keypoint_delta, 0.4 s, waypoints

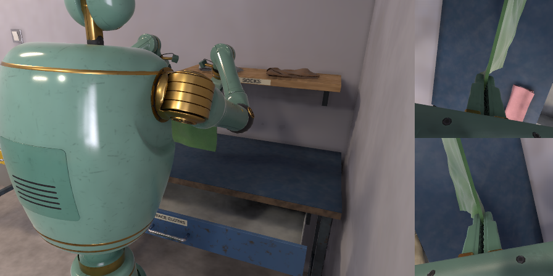R 46 318 1250, -6 90 44, 41 -38 83, 3. L -168 302 1335, 28 92 28, -35 36 -86, 3. Base. Camera 1390, 1 36 93, 100 -2 0

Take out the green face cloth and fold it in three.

R501486504507506490508502499 L495503506504500495507497503
